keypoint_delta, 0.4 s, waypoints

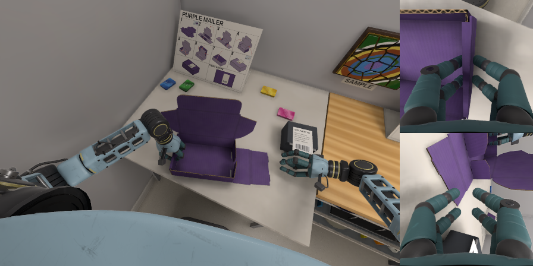R 325 631 250, -86 40 33, -31 -91 30, 19, tips 19 -17 132, 19 17 131, -19 17 131, -19 -17 131. L -97 648 289, 17 99 -2, -98 17 12, 7, tips 19 17 130, 19 -7 130, -19 -7 131, -19 17 130. Base. Head 13 59. Camera 1515, 0 86 52, 100 0 0

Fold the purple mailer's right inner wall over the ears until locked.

R496506500499495502501503499t500500500i500500500m500500500r500500500 L465510504566486491554477493t500499500i500502499m500502499r500499500 B500500500
